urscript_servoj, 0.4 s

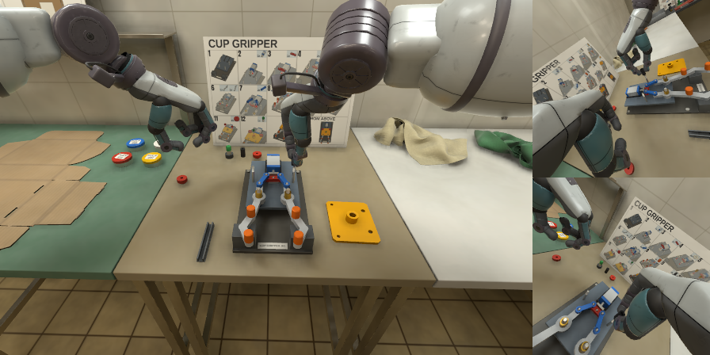R joints 146 43 -100 118 71 -69 65, 722 -50 113, 0 0 -100, 96 26 0, 0, tips 21 44 153, 24 73 155, 9 55 79. L joints -28 123 70 106 110 -51 -11, 743 187 115, 0 0 -100, -57 82 0, 8, tips 24 -38 133, 26 -78 136, 8 -54 93. Torso joints 277. Base. Camera 266 2 390, 80 2 -60, 2 -100 0
servoj([2.5402, 0.7524, -1.7408, 2.0561, 1.2327, -1.1981, 1.1370]) # right
rq_move(255) # right
set_thumb([0.021, 0.044, 0.153]) # right
set_index([0.024, 0.073, 0.155]) # right
set_middle([0.009, 0.055, 0.079]) # right
servoj([-0.4896, 2.1554, 1.2133, 1.8556, 1.9186, -0.8912, -0.1858]) # left
rq_move(239) # left
set_thumb([0.024, -0.038, 0.133]) # left
set_index([0.026, -0.078, 0.136]) # left
set_middle([0.008, -0.054, 0.093]) # left
set_torso([0.277])
set_base([0.000, 0.000, 0.0000])

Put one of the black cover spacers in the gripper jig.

servoj([2.5263, 0.7684, -1.7402, 2.0776, 1.1996, -1.1793, 1.1595]) # right
set_thumb([0.022, 0.053, 0.150]) # right
set_index([0.025, 0.065, 0.152]) # right
set_thumb([0.024, -0.038, 0.134]) # left
set_index([0.026, -0.078, 0.135]) # left
